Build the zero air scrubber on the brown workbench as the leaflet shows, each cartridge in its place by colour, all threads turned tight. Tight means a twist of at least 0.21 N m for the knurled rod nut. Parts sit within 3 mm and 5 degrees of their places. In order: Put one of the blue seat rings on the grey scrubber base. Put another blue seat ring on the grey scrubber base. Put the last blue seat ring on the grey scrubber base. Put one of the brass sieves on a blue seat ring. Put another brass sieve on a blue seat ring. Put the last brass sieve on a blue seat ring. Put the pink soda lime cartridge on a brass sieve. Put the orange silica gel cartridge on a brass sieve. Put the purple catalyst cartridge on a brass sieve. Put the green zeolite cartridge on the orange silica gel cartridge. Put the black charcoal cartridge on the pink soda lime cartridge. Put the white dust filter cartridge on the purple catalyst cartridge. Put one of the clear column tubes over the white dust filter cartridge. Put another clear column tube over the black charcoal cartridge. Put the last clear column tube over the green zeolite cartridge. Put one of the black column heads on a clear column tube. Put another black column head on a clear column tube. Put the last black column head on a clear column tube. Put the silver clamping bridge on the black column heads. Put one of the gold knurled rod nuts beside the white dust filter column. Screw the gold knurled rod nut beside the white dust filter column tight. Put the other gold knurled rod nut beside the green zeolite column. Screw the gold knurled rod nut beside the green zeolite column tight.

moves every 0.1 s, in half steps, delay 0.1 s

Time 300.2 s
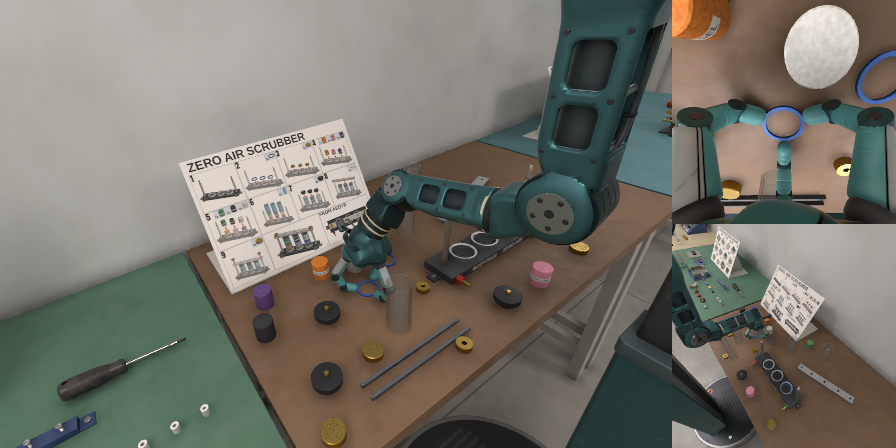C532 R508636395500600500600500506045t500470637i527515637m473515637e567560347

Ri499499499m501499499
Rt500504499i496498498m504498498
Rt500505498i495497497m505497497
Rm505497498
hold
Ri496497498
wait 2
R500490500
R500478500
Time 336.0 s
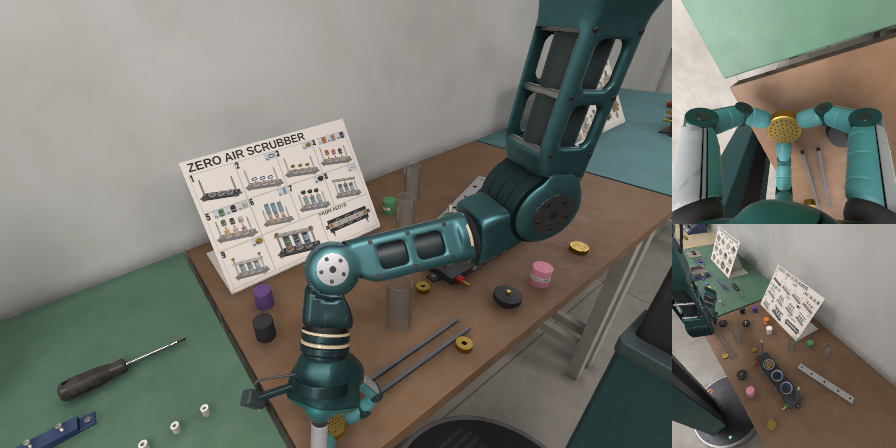C532 R490628320500600500521500598032t500476636i521512636m479512636e558560351

R516432557500518500500t500506497i490494494m510494494
R522428583500530500500t500507496i489493493m511493493
R526428603502538499500t500508496i488493493m511493493
R530428611502542499500m511493493
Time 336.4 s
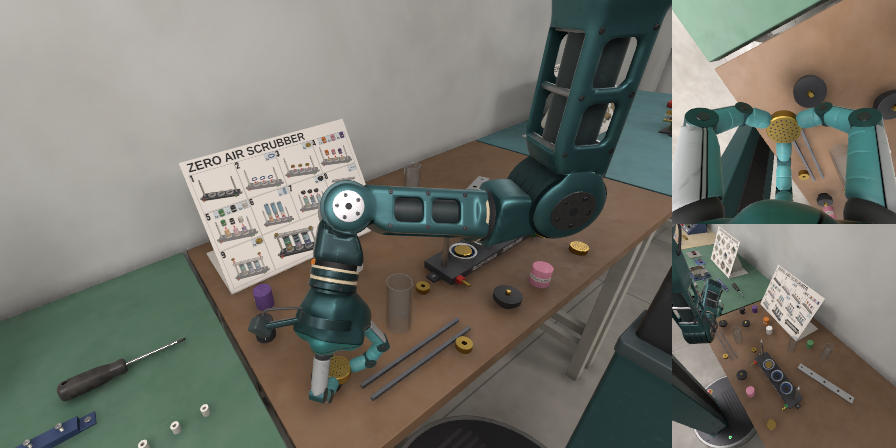C532 R494614334499600499537501593032t500476635i521512636m479512636e566560352

R530428611501546497500m511493493
R530430611501550497500
R531432612502552499500
R538436613504554498500
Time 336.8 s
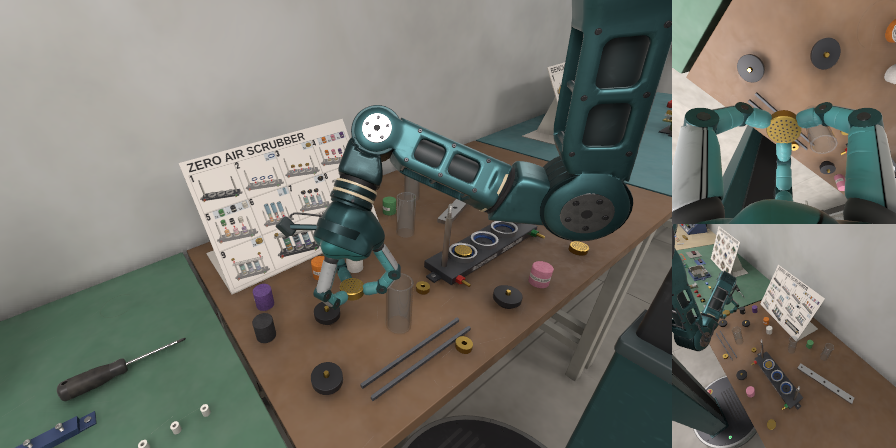C532 R501599358499600499567501574032t500476636i521512636m479512636e572560349

R547442613503556496500
R558450609502560499500
R567458605502560499500
R576470596503560496500
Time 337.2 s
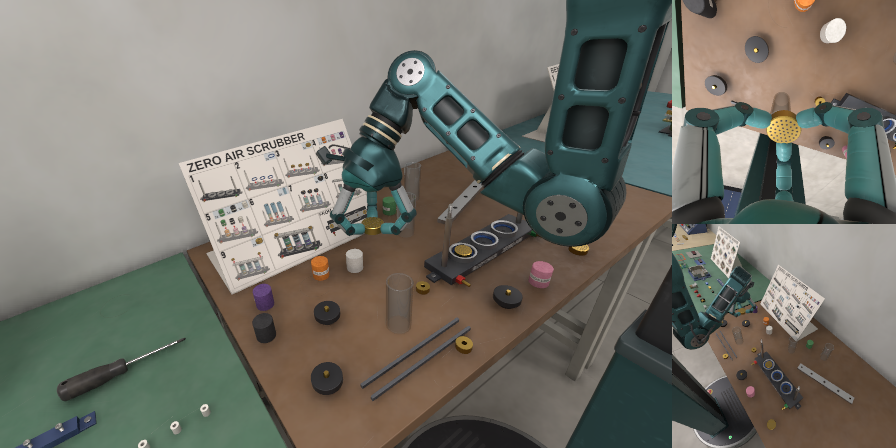C532 R514585384499600499594502534032t500476636i521512636m479512636e568560346

R582482590503560496500
R589494582501560497500
R596502574501560497500
R603514564503560496500i489492493m511492493
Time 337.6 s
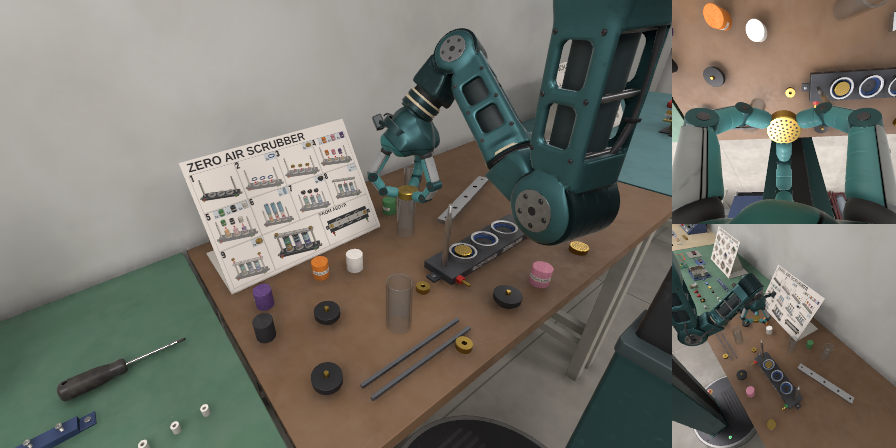C532 R531583400499600499600501495032t500476636i521512636m479512636e566560346

R609522559503560496500i489492493m511492493
R614526556501560497500i489492493m511492493
R617530557502560499500i489492493m511492493
R616542555501554497500i489492493m511492493
